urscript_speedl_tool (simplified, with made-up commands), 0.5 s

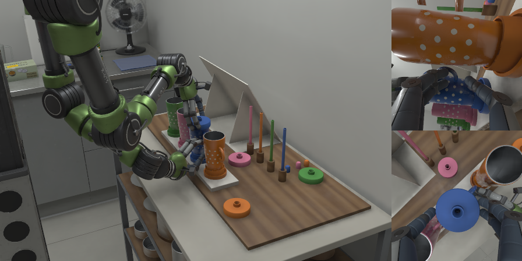R -14 618 1384, 26 96 -6, -25 1 -97, 79, tips 0 -47 145, 12 47 147, -12 49 147. L -6 701 1322, 72 -14 68, 10 99 9, 30, tips 0 24 146, 12 -23 146, -12 -23 147. Base. Camera 1698, -2 43 90, 100 4 0

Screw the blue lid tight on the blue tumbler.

right: speedl(in_tool([0.002, 0.005, 0.001, 0.51, 0.00, -1.83]), a=5)
right: rq_move(73)
right: set_thumb([0.000, -0.012, 0.000])
right: set_index([0.000, 0.008, 0.000])
right: set_middle([0.000, 0.005, 0.000])
left: speedl(in_tool([0.000, 0.000, -0.001, 0.00, 0.00, 0.00]), a=5)
left: rq_move(195)
left: set_thumb([0.000, 0.000, 0.000])
left: set_index([0.000, 0.001, 0.002])
left: set_middle([0.000, 0.000, 0.000])
set_base([0.000, 0.000, 0.000])
